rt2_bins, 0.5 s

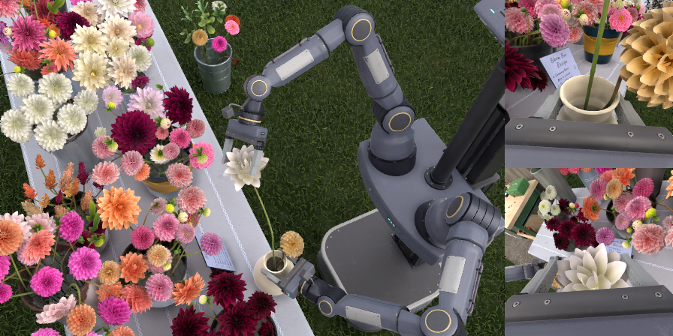R 594 -190 436, 51 56 -65, 44 -82 -36, 98. L 581 22 168, 42 -87 -25, -90 -44 0, 73. Camera 841 488 1608, -20 -48 -86, -91 41 -1

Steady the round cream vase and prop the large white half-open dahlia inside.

0 128 142 55 128 128 128 36 128 128 128 128 128 128 94
